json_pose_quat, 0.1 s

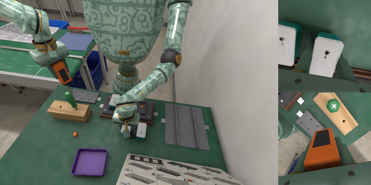R 323 -257 252, 1 -1 -100, 81 -59 1, 42. L 466 35 41, -1 0 -100, -13 -99 1, 42. Base. Camera 736 70 636, -64 3 -76, -2 100 5
{"right": {"position": [0.323, -0.257, 0.252], "rotation": [0.005, 0.892, 0.453, 0.002], "gripper": 0.042}, "left": {"position": [0.466, 0.035, 0.041], "rotation": [0.003, 0.998, -0.067, -0.007], "gripper": 0.042}, "base": [0.000, 0.000, 0.000]}

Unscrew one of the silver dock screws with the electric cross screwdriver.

{"right": {"position": [0.314, -0.237, 0.251], "rotation": [0.003, 0.924, 0.381, 0.005], "gripper": 0.032}, "left": {"position": [0.465, 0.036, 0.025], "rotation": [0.003, 0.998, -0.068, -0.004], "gripper": 0.032}}
